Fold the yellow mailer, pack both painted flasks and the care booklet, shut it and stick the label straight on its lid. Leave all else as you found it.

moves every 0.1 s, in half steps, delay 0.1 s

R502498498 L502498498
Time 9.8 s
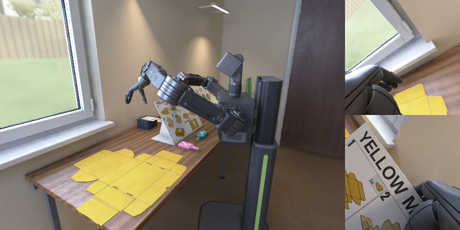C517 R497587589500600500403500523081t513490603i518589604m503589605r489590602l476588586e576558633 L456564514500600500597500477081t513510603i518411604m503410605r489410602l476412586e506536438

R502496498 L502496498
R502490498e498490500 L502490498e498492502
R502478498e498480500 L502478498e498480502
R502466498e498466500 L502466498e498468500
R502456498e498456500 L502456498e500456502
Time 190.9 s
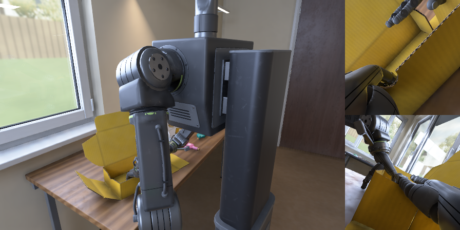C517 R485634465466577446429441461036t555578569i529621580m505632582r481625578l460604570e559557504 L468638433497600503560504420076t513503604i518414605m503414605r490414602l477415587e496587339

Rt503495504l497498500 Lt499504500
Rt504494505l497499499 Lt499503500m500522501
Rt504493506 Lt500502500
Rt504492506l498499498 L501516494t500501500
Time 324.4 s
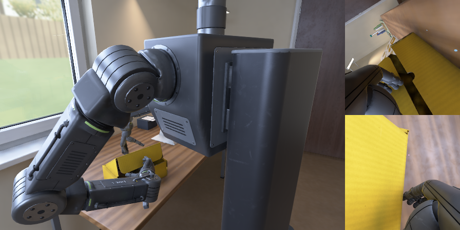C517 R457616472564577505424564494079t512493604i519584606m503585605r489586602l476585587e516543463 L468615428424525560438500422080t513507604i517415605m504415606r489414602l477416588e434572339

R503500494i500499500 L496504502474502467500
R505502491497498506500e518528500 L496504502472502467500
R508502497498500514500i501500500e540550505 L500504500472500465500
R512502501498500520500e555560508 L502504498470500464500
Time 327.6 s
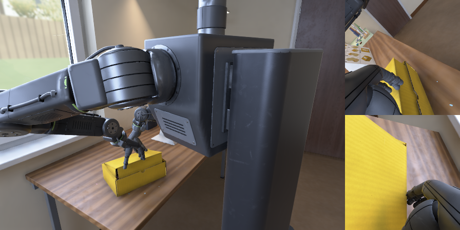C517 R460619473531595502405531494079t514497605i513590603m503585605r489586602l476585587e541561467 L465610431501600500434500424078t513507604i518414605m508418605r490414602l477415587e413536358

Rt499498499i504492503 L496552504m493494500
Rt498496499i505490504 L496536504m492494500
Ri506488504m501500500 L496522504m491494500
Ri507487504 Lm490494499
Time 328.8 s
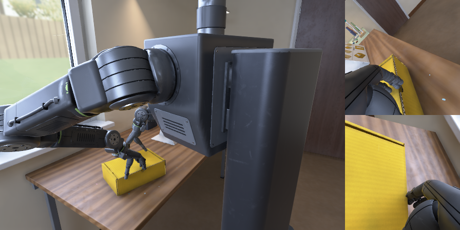C517 R459619474530595502405530496081t513493604i514588604m503586605r489586602l476585587e541561467 L465619431501600499433500425079t513507604i518414605m507416605r490414602l477415587e415543357

Lm484493498e544590451
Ri509481504 Le552588454
Lm483494498e559588459
Ri509481504 Le569586464
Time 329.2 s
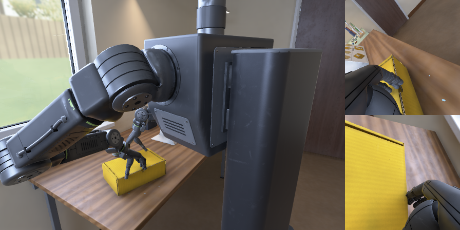C517 R459619474530595502405530496081t513493604i515588604m503586605r489586602l476585587e541561467 L465619431501600499433500426080t513507604i518414605m507415605r490414602l477415587e424561347

Ri510480504 Lm482494497e576586471
Le585584476
Ri510479503 Lm481494497e595580483
R507502491 L489498505m480495497e592568489
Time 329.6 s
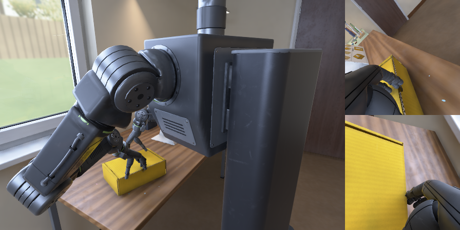C517 R459619474530595502405530497080t513493604i516587605m503586605r489586602l476585587e541561467 L466619431502600499432500426080t513507604i518414605m507414605r490414602l477415587e437574343

R503502492i509478503 L492498499e565546492
R500502498 L496498496m479496498
R496502500i508479503 L499498494
R496490502 L501488494m481497498
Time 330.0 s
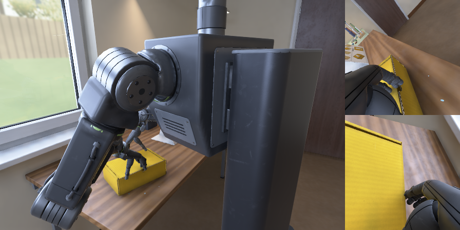C517 R458619475530595502405530496079t513493604i520584606m503586605r489586602l476585587e540561467 L466619430501600499433500426081t513507604i518414605m503412605r490414602l477415587e445580341

R498468502 L498468496m483498498e483488494
R508444501498492500500 L493448491m485497498e461472491
R530432503498488504500i505486502 L479432475e438454479
R560432507495482511500i505489501 L465426456m488496498e436448458
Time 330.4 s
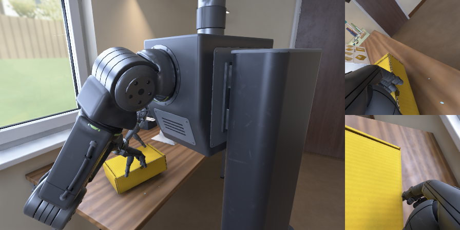C517 R458614477530595503405530495076t513493604i521578607m503586605r489586602l476585587e540559468 L466614429501600500434500425079t513507604i518414605m498415605r488415602l477415587e443578340

R593438513494476517500i505492501 L449426438504492500500m489495497
R617444520493472521500i497508499 L443438417506490497500m502500500r502500500
R627454513495472522500i493515498 L437458400515484492500m507502501
R631466497494474519500i493514497 L433476385522478486500m508503501
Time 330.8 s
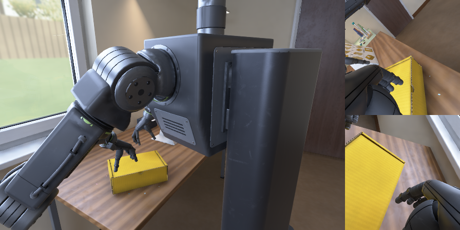C517 R475603479518598504404518480076t513494604i522578607m503586605r489586602l476585587e563557475 L456602416502600504438505422081t513507604i518414605m497412605r487413602l476415587e432567324

R632482477494480515500i495508498 L430486377528474483500r502501500e500396327
R629492461495484509500 L430490377528472483500m504501500r502500500e509380340
R624500456495486507500 L433490383528474483500e512370366
R616500455495488505500 L438492392526476485500r501500500e520384394
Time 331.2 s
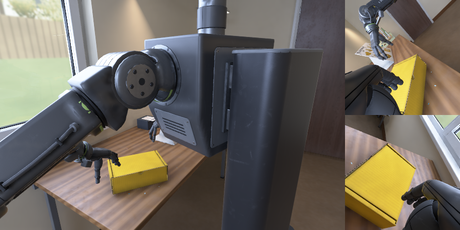C517 R495601474509600504405510470079t513494604i518585606m503586605r489586602l476585587e586552474 L445600397511597522452524416080t513507604i518414605m503414605r489414602l477415587e432548297

R616502455495488505500 L438492396526476485500e566444403
R620502454495488505500 L436494394526474487500e611506412
R627502450495486505500 L450496412519478490500e606526434
R631502447495486507500 L471498440
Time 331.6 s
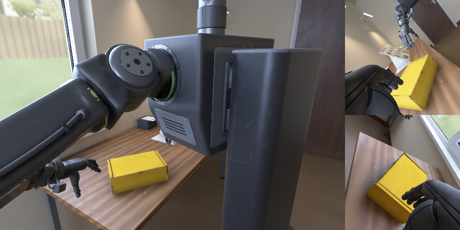C517 R512601468505600503407506464080t513494604i517586605m503586605r489586602l476585587e601545471 L436598383515592537465540415080t513507604i518414605m504414605r490414602l477415587e441542285

R631502447495486507500
R627504450495488507500
R595502465
R557502478498496502500
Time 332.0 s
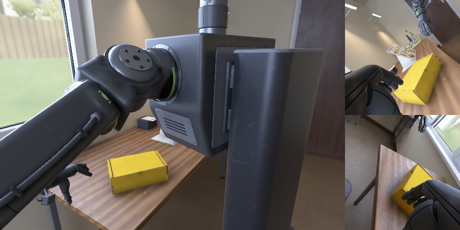C517 R533602459500600501410501457080t513493604i517586605m503586605r489586602l476585587e616525466 L433598378515591540468542415080t513507604i518414605m504414605r490414602l477415587e449544281

R523500491
hold
hold
hold
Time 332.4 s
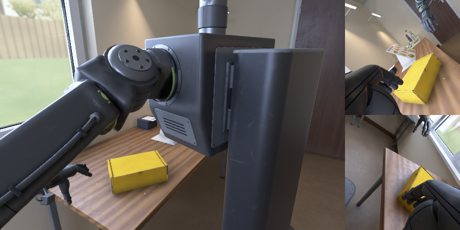C517 R538602458500600500410500456080t513493604i517586605m503586605r489586602l476585587e619517465 L433598378515591539468542415080t513507604i518414605m504414605r490414602l477415587e449544280

hold
hold
R500500498
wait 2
R481520474513500506500
R462540449527502511500
R442552429536504516500
